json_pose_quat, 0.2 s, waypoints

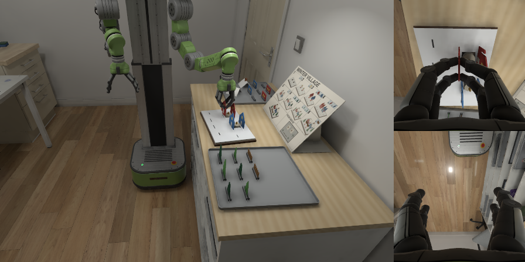R 367 -125 1006, 0 0 -100, 0 100 0, 126, tips 18 -74 147, 18 74 147, -18 74 147, -18 -74 147. L 472 408 949, -1 1 -100, -9 100 1, 0, tips 18 5 146, 18 -7 146, -18 -6 146, -18 6 146. Base. Camera 1531 128 1524, -82 10 -57, 11 99 3
{"right": {"position": [0.367, -0.125, 1.006], "rotation": [0.001, 0.000, -1.000, 0.000], "gripper": 0.126, "thumb": [0.018, -0.074, 0.147], "index": [0.018, 0.074, 0.147], "middle": [-0.018, 0.074, 0.147], "ring": [-0.018, -0.074, 0.147]}, "left": {"position": [0.472, 0.408, 0.949], "rotation": [0.003, 0.044, -0.999, -0.005], "gripper": 0.000, "thumb": [0.018, 0.005, 0.146], "index": [0.018, -0.007, 0.146], "middle": [-0.018, -0.006, 0.146], "ring": [-0.018, 0.006, 0.146]}, "base": [0.000, 0.000, 0.000]}

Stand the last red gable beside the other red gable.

{"left": {"position": [0.473, 0.408, 0.945], "rotation": [0.000, 0.040, -0.999, -0.002], "thumb": [0.018, -0.018, 0.131], "index": [0.018, 0.026, 0.123], "middle": [-0.018, 0.027, 0.123], "ring": [-0.018, -0.027, 0.123]}}
